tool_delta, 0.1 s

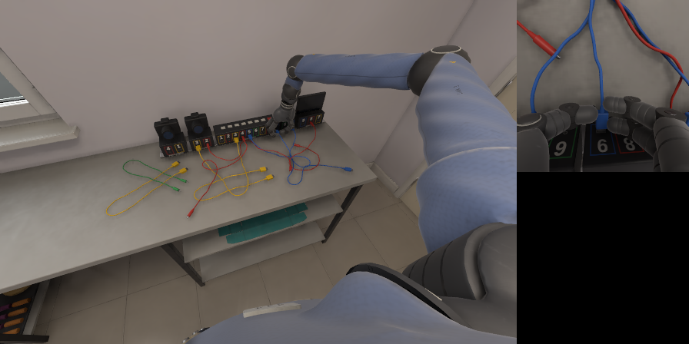R 101 672 849, -15 98 11, -95 -11 -30, 9, tips 0 -18 158, 15 9 160, -15 17 160. Base. Head -19 49. Camera 711, 0 76 65, 100 0 0

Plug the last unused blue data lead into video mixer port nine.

R497499503500500500491t500507496i500493496m500494497 B500500500
